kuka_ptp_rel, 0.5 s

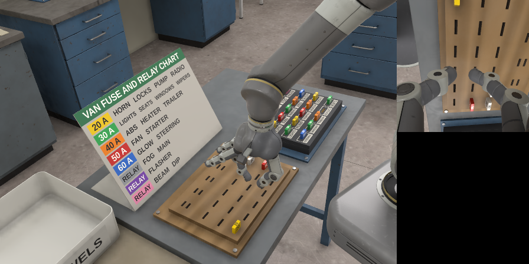R joints -30 2 1 139 -13 38 4, 372 176 89, 10 3 -99, 94 34 10, 17, tips 0 -21 176, 30 123 159, 0 19 178, -30 125 157. Torso joints 722. Camera -207 689 799, 69 -43 -58, -58 -81 -9

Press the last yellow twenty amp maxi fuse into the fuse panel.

PTP_REL {A1 -9.77, A2 7.18, A3 6.87, A4 -3.13, A5 -4.92, A6 -3.72, A7 22.58}
GRIP(17.5)
